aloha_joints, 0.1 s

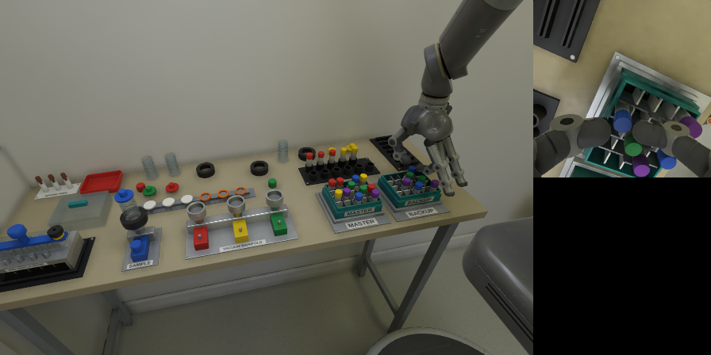R joints -61 28 -60 128 22 51 119, 455 59 69, -3 -1 -100, -92 -40 3, 19, tips 0 -22 158, 30 115 166, 0 20 160, -30 116 164. Torso joints 722. Base. Camera -103 547 554, 77 -12 -62, -18 -98 -4
[-1.061, 0.497, -1.039, 2.239, 0.392, 0.894, 2.082, 0.12, 0.000, -0.022, 0.158, 0.030, 0.115, 0.166, 0.000, 0.020, 0.160, -0.030, 0.116, 0.164, 0.722, 0.000, 0.000, 0.000]

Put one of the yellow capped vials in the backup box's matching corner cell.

[-1.085, 0.511, -1.052, 2.157, 0.344, 0.974, 2.120, 0.12, 0.000, -0.023, 0.158, 0.030, 0.121, 0.161, 0.000, 0.019, 0.160, -0.030, 0.124, 0.157, 0.722, 0.000, 0.000, 0.000]
